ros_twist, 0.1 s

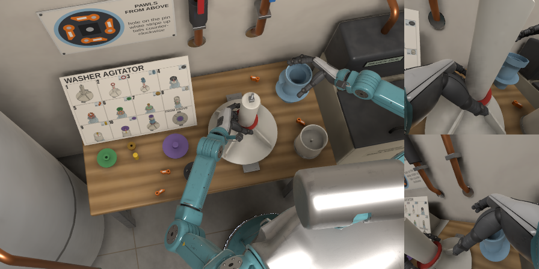R 489 -272 254, 28 77 -57, 94 -35 0, 96, tips 15 -12 123, 21 106 124, 4 106 125. L 487 -87 138, -20 -75 -64, -97 23 4, 59, tips 15 4 124, 16 -95 125, 6 -45 63. Base. Camera 109 316 1541, 27 -17 -95, -52 -86 0

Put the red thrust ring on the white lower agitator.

right_twist: {linear: {x: 0.000, y: 0.000, z: 0.000}, angular: {x: 0.00, y: 0.00, z: 0.00}}
right_gripper: {position: 0.096}
right_thumb: {thumb_x: 0.000, thumb_y: 0.000, thumb_z: 0.000}
right_index: {index_x: 0.000, index_y: 0.000, index_z: 0.000}
right_middle: {middle_x: 0.000, middle_y: 0.000, middle_z: 0.000}
left_twist: {linear: {x: 0.017, y: 0.074, z: 0.016}, angular: {x: 0.00, y: 0.00, z: 0.00}}
left_gripper: {position: 0.065}
left_thumb: {thumb_x: 0.000, thumb_y: 0.000, thumb_z: 0.000}
left_index: {index_x: -0.005, index_y: -0.022, index_z: 0.000}
left_middle: {middle_x: 0.000, middle_y: 0.005, middle_z: 0.030}
cmd_vel: {linear: {x: 0.000, y: 0.000}, angular: {z: 0.00}}
